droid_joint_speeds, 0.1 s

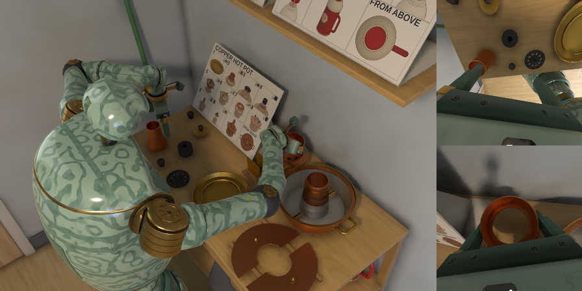R joints 74 7 -79 57 54 -55 -125, 695 2 106, 63 24 -74, 35 -94 0, 100. L joints 67 75 -62 132 120 -114 73, 360 317 191, 0 0 -100, -34 -94 0, 110. Torso joints 311. Base. Camera -120 -834 1309, 36 60 -72, 81 -58 -7

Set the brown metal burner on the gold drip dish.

[0.20, 0.39, -0.01, 1.12, 0.22, -0.79, 0.70, 0.18, 0.00, -0.01, 0.00, 0.00, 0.00, 0.00, 0.01, 0.00, 0.001, 0.000, 0.000, 0.00]
